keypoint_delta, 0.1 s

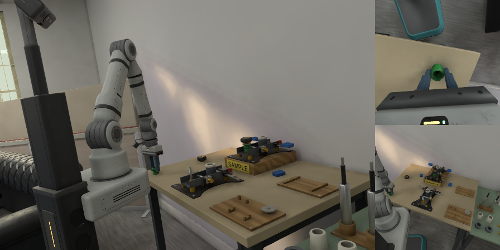R -220 388 1432, 0 100 0, -69 0 72, 33. Base. Camera 417, -2 13 99, 99 14 0

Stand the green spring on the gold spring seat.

R500495500478500524522500477 B500500500
